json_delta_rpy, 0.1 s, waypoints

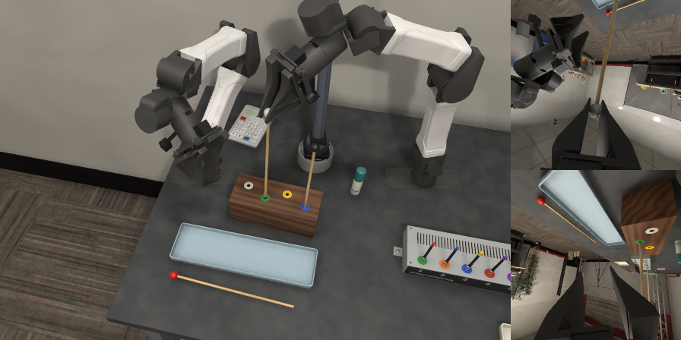R 218 -277 190, 58 53 -62, -79 56 -26, 46. L 195 -145 371, 57 -73 -36, 79 61 0, 18. Camera 802 -154 979, -61 -1 -79, -2 100 0

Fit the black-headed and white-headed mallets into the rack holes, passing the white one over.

{"right": {"position": {"x": -0.6, "y": 0.6, "z": 0.4}}, "left": {"position": {"x": 0.1, "y": -4.0, "z": -6.0}, "rotation": {"roll": 0.1, "pitch": 0.1, "yaw": -0.5}, "grip": 0.10}}
